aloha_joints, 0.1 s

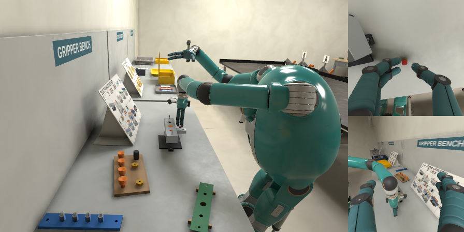R joints 53 59 9 79 -54 85 -140, 523 -285 379, 24 96 -13, 97 -24 3, 126, tips 0 -75 146, 12 74 147, -12 74 147. L joints 98 6 -72 55 -98 88 -22, 483 -131 44, 1 1 -100, -2 -100 -1, 22, tips 0 20 146, 12 -19 147, -12 -19 147. Torso joints 469. Base. Camera 338 1076 536, 14 -93 -35, -98 -17 5
[1.717, 0.099, -1.262, 0.968, -1.707, 1.537, -0.388, 0.18, 0.000, 0.020, 0.146, 0.012, -0.019, 0.147, -0.012, -0.019, 0.147, 0.932, 1.024, 0.164, 1.375, -0.939, 1.486, -2.440, 1.00, 0.000, -0.075, 0.146, 0.012, 0.074, 0.147, -0.012, 0.074, 0.147, 0.469, 0.000, 0.000, 0.000]

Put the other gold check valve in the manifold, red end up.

[1.691, 0.088, -1.281, 0.956, -1.723, 1.509, -0.393, 0.17, 0.000, 0.020, 0.146, 0.012, -0.019, 0.147, -0.012, -0.019, 0.147, 0.932, 1.024, 0.164, 1.375, -0.939, 1.486, -2.440, 1.00, 0.000, -0.075, 0.146, 0.012, 0.074, 0.147, -0.012, 0.074, 0.147, 0.469, 0.000, 0.000, 0.000]
